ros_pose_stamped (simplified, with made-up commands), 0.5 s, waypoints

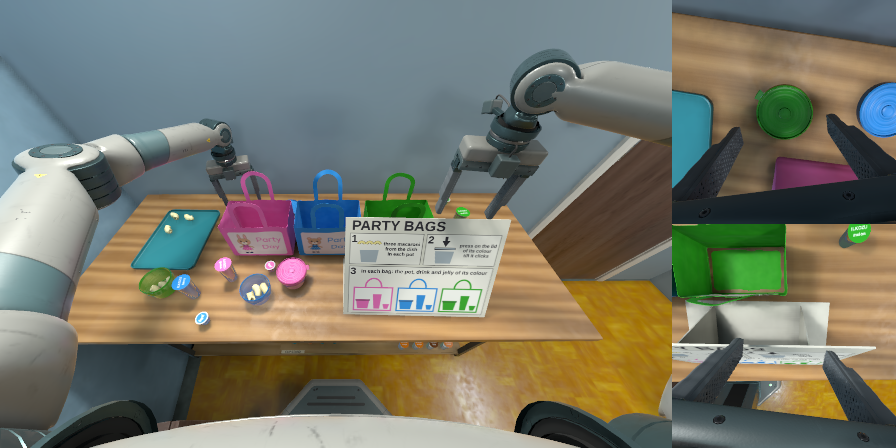R 501 -297 290, 0 0 -100, -15 -99 0, 101. L 759 351 83, 0 0 -100, 29 -96 0, 106. Base. Head 0 49. Camera 135 0 658, 66 0 -75, 0 -100 0
right_pose: {position: {x: 0.5007, y: -0.2973, z: 0.2897}, orientation: {x: 0.997, y: -0.075, z: -0.002, w: 0.001}}
right_gripper: {position: 0.1005}
left_pose: {position: {x: 0.7595, y: 0.3513, z: 0.0833}, orientation: {x: -0.989, y: -0.147, z: 0.002, w: 0.000}}
left_gripper: {position: 0.1056}
base: {forward: 0.0000, left: 0.0000, turn_left: 0.000}
head: {pan: 0.001, tilt: 0.849}

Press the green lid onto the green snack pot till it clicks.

right_pose: {position: {x: 0.5007, y: -0.2974, z: 0.2896}, orientation: {x: 0.997, y: -0.075, z: -0.002, w: 0.001}}
left_pose: {position: {x: 0.7613, y: 0.3509, z: 0.0164}, orientation: {x: -0.984, y: -0.176, z: 0.000, w: 0.004}}
base: {forward: 0.0000, left: -0.0001, turn_left: 0.000}
